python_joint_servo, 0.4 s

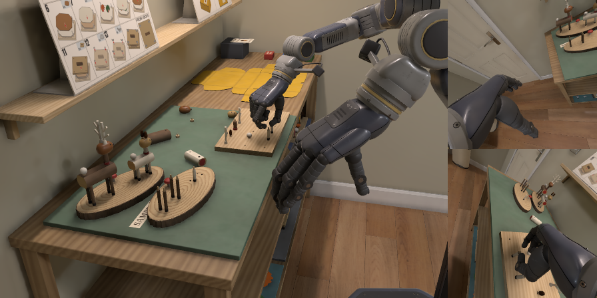R joints 83 71 -107 113 71 -41 -8, 421 -214 61, 6 5 -100, 76 65 8, 4, tips 17 33 106, 18 61 108, 6 43 74, -10 40 66, -22 39 60. L joints 85 57 -48 123 60 -106 19, 374 380 234, 0 0 -100, -99 -17 0, 96, tips 15 12 123, 21 -106 124, 4 -106 125, -13 -107 122, -28 -104 102. Torso joints 561. Base. Camera 475 897 565, 5 -89 -45, -100 -4 -3
right.servo_j([1.444, 1.240, -1.871, 1.978, 1.240, -0.722, -0.140])
right.gripper.move(0.004)
right.move_thumb(0.017, 0.033, 0.106)
right.move_index(0.018, 0.061, 0.108)
right.move_middle(0.006, 0.043, 0.074)
right.move_ring(-0.010, 0.040, 0.066)
right.move_little(-0.022, 0.039, 0.060)
left.servo_j([1.482, 0.997, -0.830, 2.148, 1.039, -1.853, 0.324])
left.gripper.move(0.096)
left.move_thumb(0.015, 0.012, 0.123)
left.move_index(0.021, -0.106, 0.124)
left.move_middle(0.004, -0.106, 0.125)
left.move_ring(-0.013, -0.107, 0.122)
left.move_little(-0.028, -0.104, 0.102)
torso.move(0.561)
base.move(0.000, 0.000, 0.000)

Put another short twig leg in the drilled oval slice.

right.servo_j([1.444, 1.221, -1.916, 1.955, 1.211, -0.686, -0.148])
right.gripper.move(0.005)
right.move_index(0.018, 0.061, 0.107)
right.move_middle(0.006, 0.044, 0.074)
right.move_ring(-0.010, 0.040, 0.065)
right.move_little(-0.021, 0.039, 0.060)
left.servo_j([1.482, 1.000, -0.827, 2.148, 1.042, -1.855, 0.326])
torso.move(0.560)
